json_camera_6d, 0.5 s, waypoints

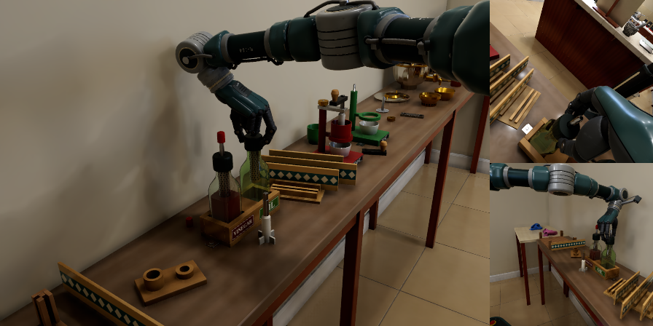R 18 -55 955, 6 86 50, 94 12 -33, 34, tips 15 22 124, 24 71 125, 7 70 125, -10 43 56, -22 42 51. Base. Camera 533, -4 -91 -41
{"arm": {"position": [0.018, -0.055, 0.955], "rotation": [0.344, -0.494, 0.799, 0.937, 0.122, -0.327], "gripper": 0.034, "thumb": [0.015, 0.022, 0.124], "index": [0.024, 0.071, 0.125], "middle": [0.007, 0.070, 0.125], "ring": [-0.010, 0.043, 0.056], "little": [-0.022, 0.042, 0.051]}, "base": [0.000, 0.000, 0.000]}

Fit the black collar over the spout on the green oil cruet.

{"arm": {"position": [0.019, -0.056, 0.955], "rotation": [0.351, -0.491, 0.797, 0.934, 0.125, -0.335], "gripper": 0.037, "thumb": [0.015, 0.021, 0.124], "index": [0.024, 0.072, 0.125], "middle": [0.006, 0.072, 0.125], "ring": [-0.010, 0.043, 0.056], "little": [-0.022, 0.042, 0.051]}, "base": [0.000, 0.000, 0.000]}
